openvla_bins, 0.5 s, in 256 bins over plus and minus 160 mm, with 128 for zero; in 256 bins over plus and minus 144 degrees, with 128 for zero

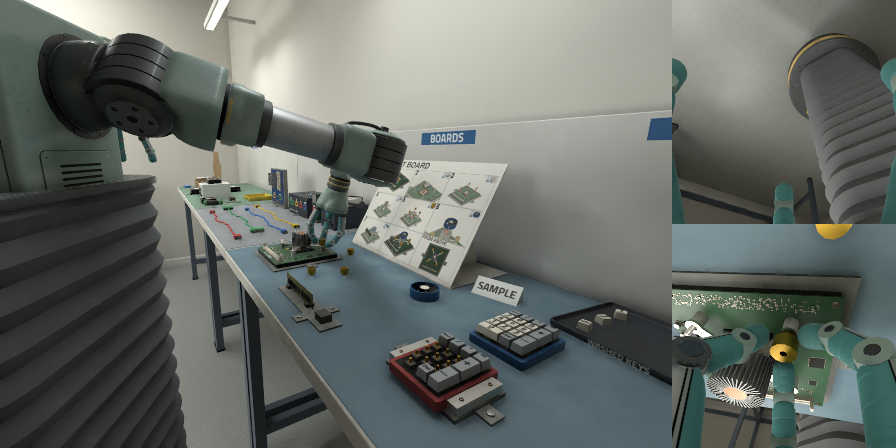R -38 43 928, -27 92 29, -7 28 -96, 26, tips 0 -21 147, 18 10 147, -18 11 147. L -554 -171 844, 1 98 22, 100 0 -1, 142, tips 0 82 147, 71 -41 147, -71 -41 147. Base. Camera 300, -1 -97 -22

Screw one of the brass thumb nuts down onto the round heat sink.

128 128 128 143 77 112 47 128 128 128 128 128 128 128 128 128 128 128 128 128 128 128 255 128 128 128 128 128 128 128 128 128 128 128 128
